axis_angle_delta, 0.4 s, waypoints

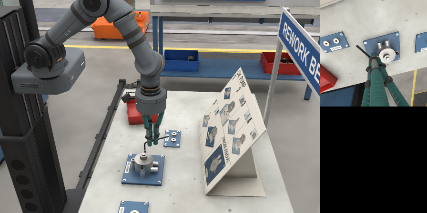R 485 -215 97, 0 0 -100, 48 -88 0, 10. Camera 599 -1120 794, -8 85 -52, 100 9 -1

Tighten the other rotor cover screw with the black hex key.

position: 0.3 -3.0 3.0; rotation: -0.01 -0.01 -1.00 9.7; gripper: 0.0
